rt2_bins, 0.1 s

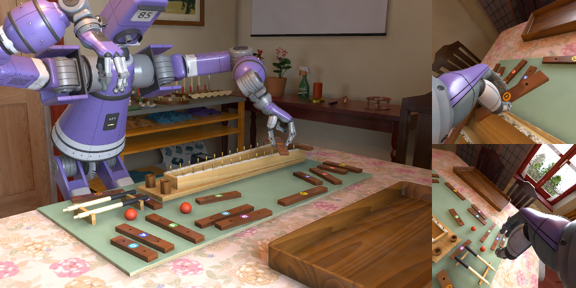R 460 -229 337, 0 0 -100, 98 17 0, 36, tips 15 21 124, 24 72 125, 6 72 125, -10 40 67. L 534 349 118, 0 -1 -100, -69 -73 0, 24, tips 15 -26 124, 24 -65 125, 6 -65 125, -10 -42 56. Base. Camera 1434 -779 448, -71 66 -23, 68 73 0

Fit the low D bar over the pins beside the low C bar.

0 128 128 128 128 128 128 158 128 128 128 128 128 128 128 128 128 128 128 128 121 139 128 127 127 143 232 128 128 128 128 128 128 128 128 128 128 128 128 128 128 128
